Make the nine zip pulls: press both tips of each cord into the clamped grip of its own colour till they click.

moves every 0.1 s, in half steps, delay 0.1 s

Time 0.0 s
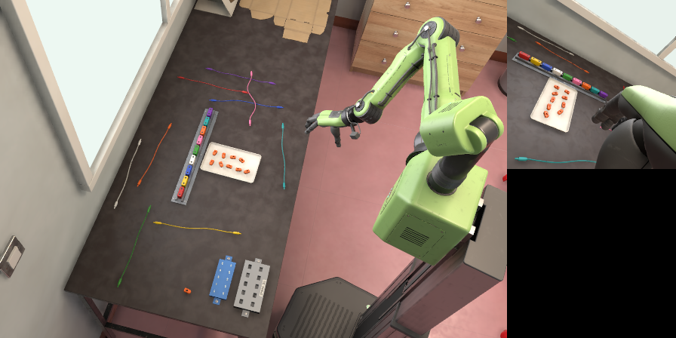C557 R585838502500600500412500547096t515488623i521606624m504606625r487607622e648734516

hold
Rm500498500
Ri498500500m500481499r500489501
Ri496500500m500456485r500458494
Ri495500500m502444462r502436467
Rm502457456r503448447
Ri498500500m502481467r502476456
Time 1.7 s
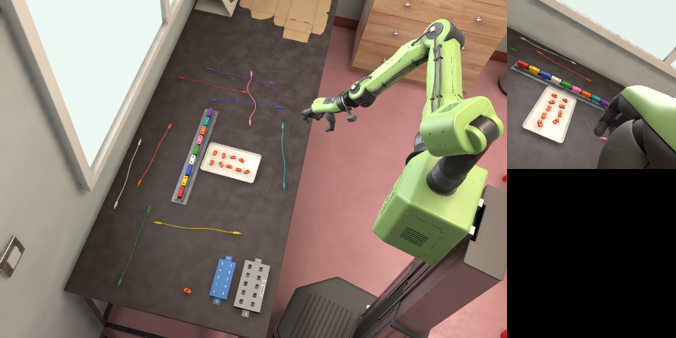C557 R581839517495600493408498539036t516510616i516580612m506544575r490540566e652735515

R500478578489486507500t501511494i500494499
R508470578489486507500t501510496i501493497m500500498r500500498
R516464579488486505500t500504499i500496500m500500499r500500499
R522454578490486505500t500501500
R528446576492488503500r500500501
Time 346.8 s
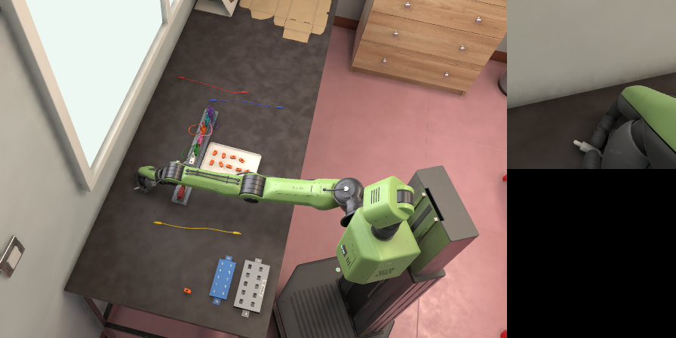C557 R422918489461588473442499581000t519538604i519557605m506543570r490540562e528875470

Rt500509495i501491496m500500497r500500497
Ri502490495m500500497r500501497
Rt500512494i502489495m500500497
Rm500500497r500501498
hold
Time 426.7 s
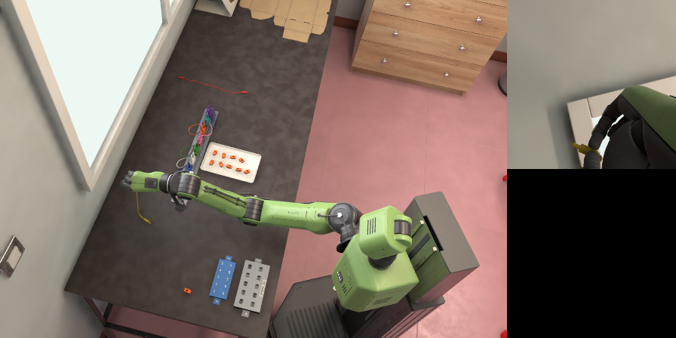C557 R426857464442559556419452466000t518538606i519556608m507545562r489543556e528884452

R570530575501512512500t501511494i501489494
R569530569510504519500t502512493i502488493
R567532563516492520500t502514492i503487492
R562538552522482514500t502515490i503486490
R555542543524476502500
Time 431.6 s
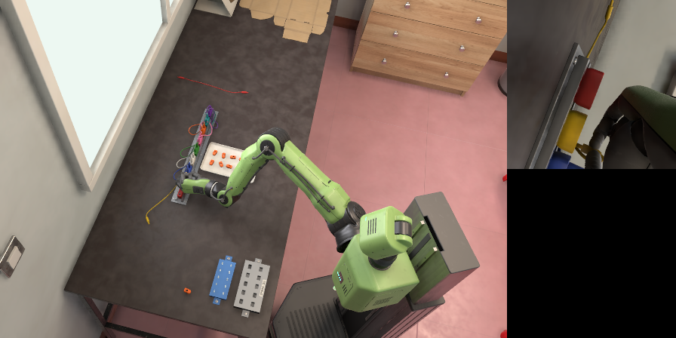C557 R465903500462528588408498461000t517540606i518557609m507545562r489543556e541825484

R504514502
R504516502
R504518502
R504518502500500498500
R504516502
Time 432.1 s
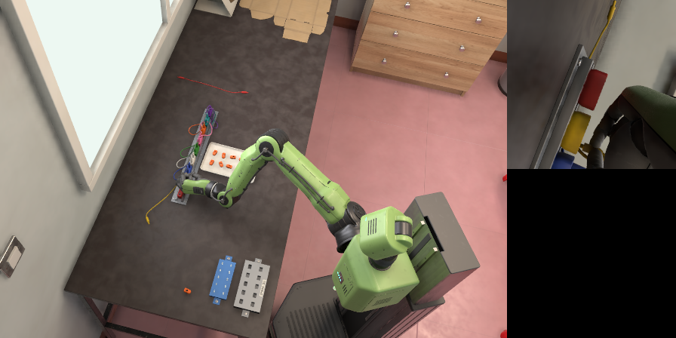C557 R465904500462528588408498461000t515542606i518558609m507545562r489543556e540826483

hold
R504512500
Rt507525479i508470474
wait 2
R504506500
R504500500t506520485i506475482
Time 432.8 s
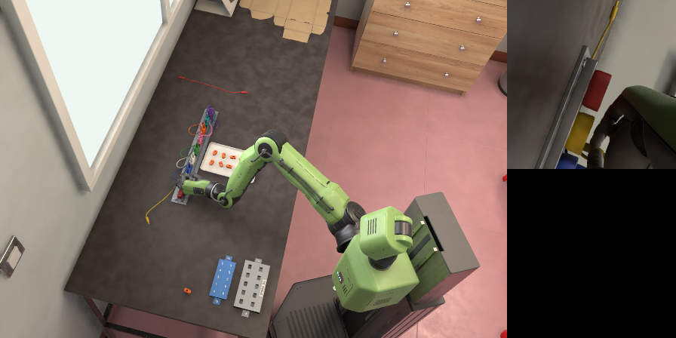C557 R465905500463528588408498462000t515542606i518558609m507545562r489543556e539826482

R504498500t502507496i502490495
Rt500499500i500501500
Rt499498500i500502500
Rt499497500i499503500
Rt499495500i499503500
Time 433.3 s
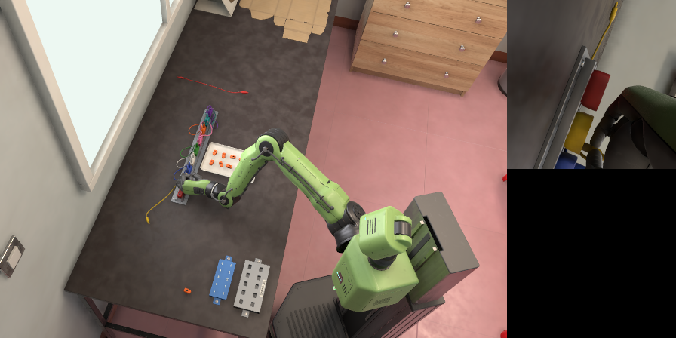C557 R466905500463529588408498462000t516541606i518560609m507545562r489543556e540826483

Rt501489502i499507499m500499505r500498504
Ri500507498m500498507r501497506
Rt502493501i500503499m500499508r501498507
Rt501498499i500498500m499500506r500499506
Rm499500505r500500505
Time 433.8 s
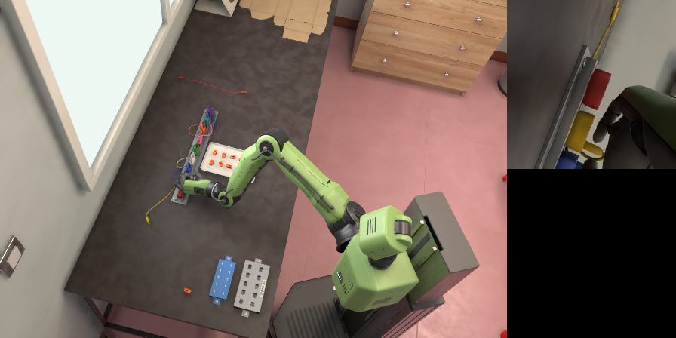C557 R466905500463529588408499462011t516530608i517568608m507544569r490540561e540826483

hold
R500500500m500500502
hold
hold
R506490483500498500500
R515476466500496500500
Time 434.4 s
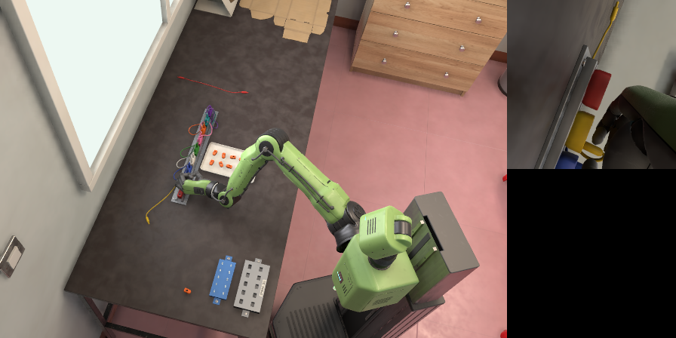C557 R466905500463529588408499462010t517530606i517565608m506544574r490540566e540826483

R516460464496494500500
R513450469492494501500
R511454471490494503500
R509464471488494503500
R504480481490496503500
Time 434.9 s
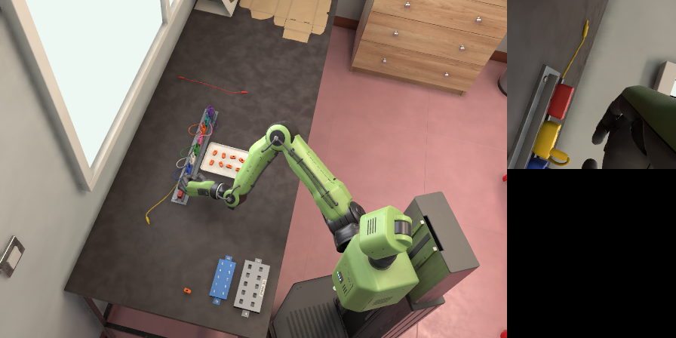C557 R469895491458532585410496457010t517530606i517565608m506544574r490540566e549822490

R501492494
hold
hold
B500500501
B504500509
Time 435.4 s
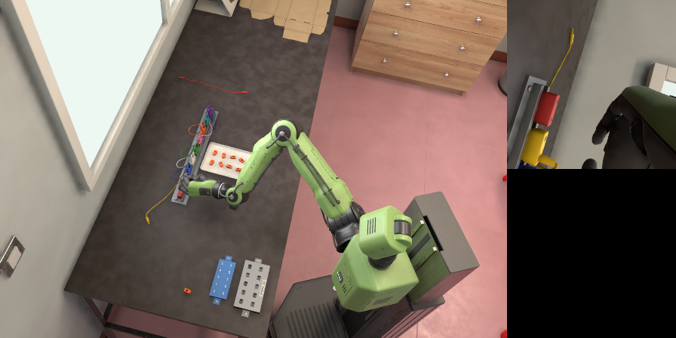C557 R470893489456536583411493456010t517530606i517565608m506544574r490540566e552822493

B510500525
R496502496 B517501543
R493502495 B522501556
B526501563
R500500498 B527502565
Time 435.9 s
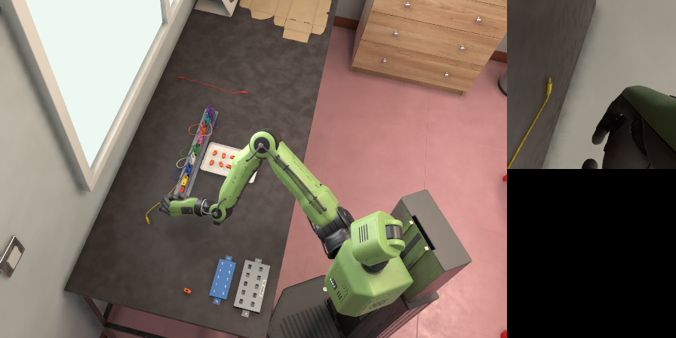C557 R450893464445535576418493444010t517530606i517565608m506544574r490540566e534822481

B525502564
B522501554
B517501541
R504498504 B511500526
hold
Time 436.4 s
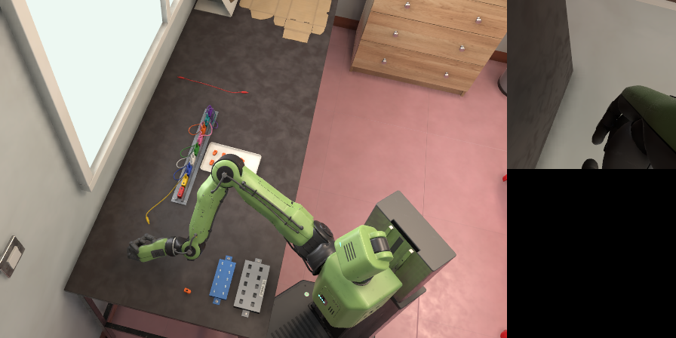C557 R428893422431535563431493428010t517530606i517565608m506544574r490540566e505822454

R502496504500500500500
hold
hold
hold
R490506503492500497500
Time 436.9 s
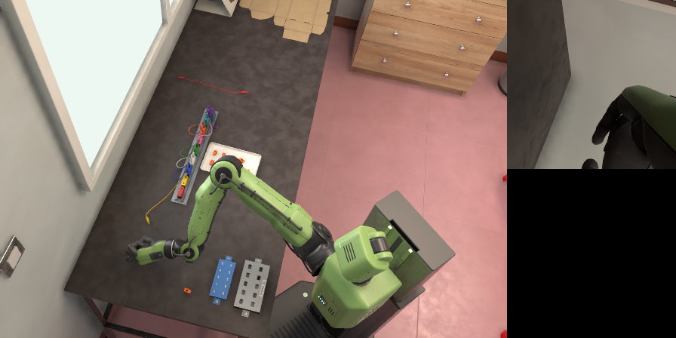C557 R427893421431535563431493428010t517530606i517565608m506544574r490540566e504822453

R483512510483500494500
R475518515477498490500
R469522513474496487500
R465526516470496485500
R464526518468498483500
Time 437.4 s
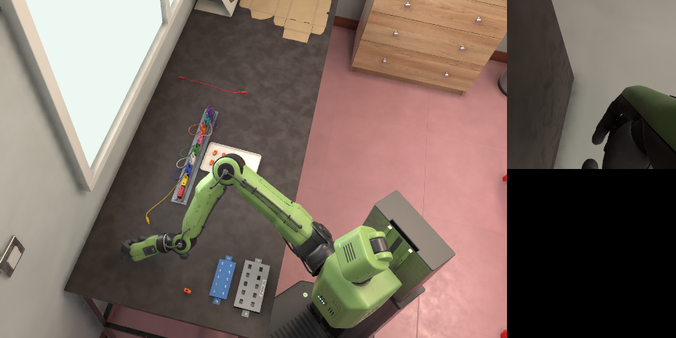C557 R421898424434552554431486429010t517530606i517565608m506544574r490540566e506825457

R466524520466498483500
R470520521468496483500
R472518523468496481500
R476516525468498479500
R481514526470498479500
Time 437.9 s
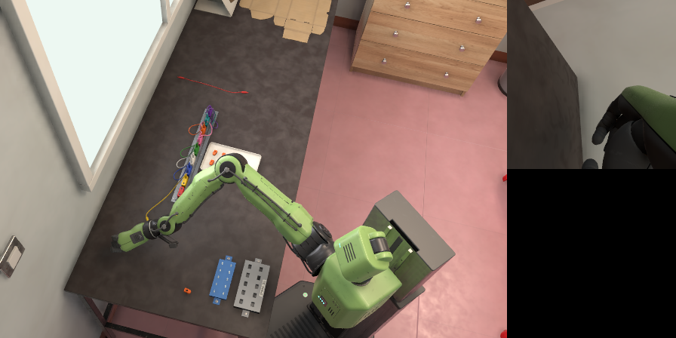C557 R413905429443576533429476433010t517530606i517565608m506544574r490540566e508829461

R487510528470498479500
R491506529471500477500
R497504530471500475500
R503502530473502475500
R509502533473502475500
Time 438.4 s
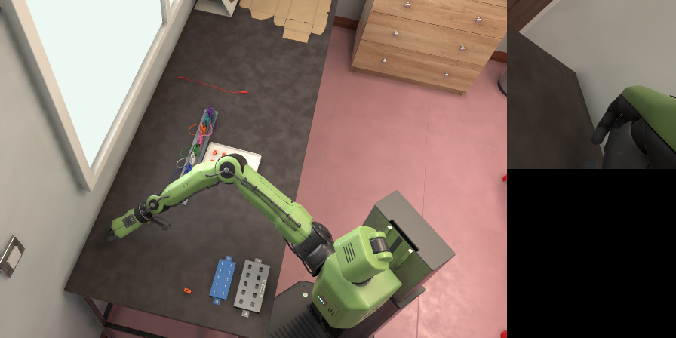C557 R411908436462592509424474440010t517530606i517565608m506544574r490540566e508832462

R514502535475504472500
R520502536477504472500
R526502534477504472500
R532502535477506470500
R536504538479508470500
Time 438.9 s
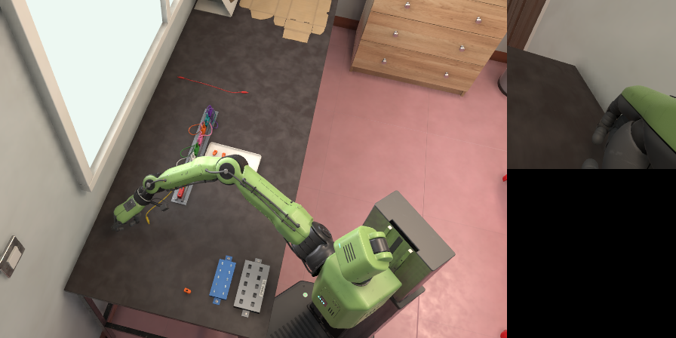C557 R417908445486598487416481448010t517530606i517565608m506544574r490540566e508834463

R540506538479508470500
R542506536481508472500
R542506536483508474500
R539508530486508477500
R533510523490506481500
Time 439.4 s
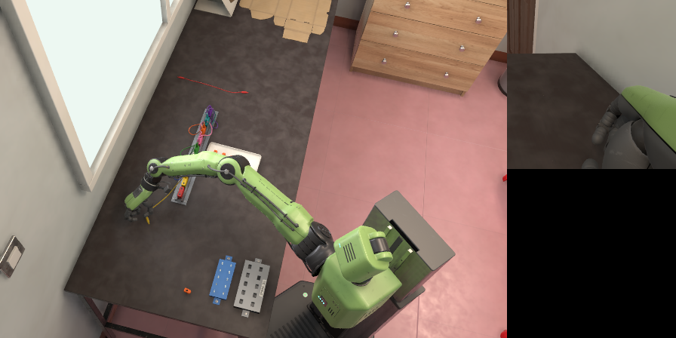C557 R429910454510595469410496457010t517530606i517565608m506544574r490540566e509839465

R519520512499504490500
R506528503506500499500
R500520498
R500506498502500502500
hold
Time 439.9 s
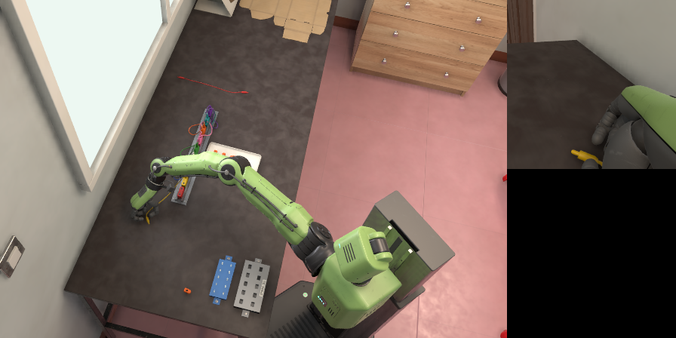C557 R433915456514594469409500459010t517530606i517565608m506544574r490540566e510841466

hold
hold
hold
R500506500502500502500
R500510500504500502500
R500512502504500502500
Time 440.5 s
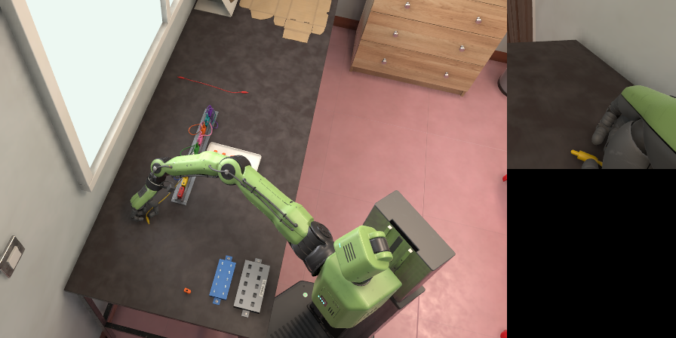C557 R433915456514594469409500459010t517530606i517565608m506544574r490540566e510841466

R500512500504500502500t501502500i501497499
R500512500504500502500t501503499i501496498r500500499
R500510500t500502500i500497500r500499500
Rt500504498i500496498m500500499r500500499
Rt500509497i501491496m500500497r500500497
